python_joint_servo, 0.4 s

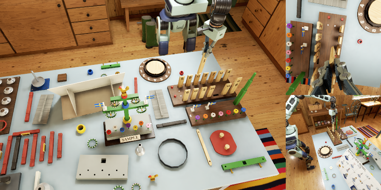R joints -9 45 -30 66 21 74 48, 635 -74 316, 0 0 -100, -92 -38 0, 9. Torso joints 435. Base. Camera 1403 -585 1108, -57 12 -81, 20 98 0
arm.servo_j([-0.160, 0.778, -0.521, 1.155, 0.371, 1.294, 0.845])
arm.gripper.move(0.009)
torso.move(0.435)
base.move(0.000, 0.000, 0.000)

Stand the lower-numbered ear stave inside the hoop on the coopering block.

arm.servo_j([-0.016, 0.660, -0.469, 1.420, 0.304, 1.132, 0.371])
arm.gripper.move(0.000)
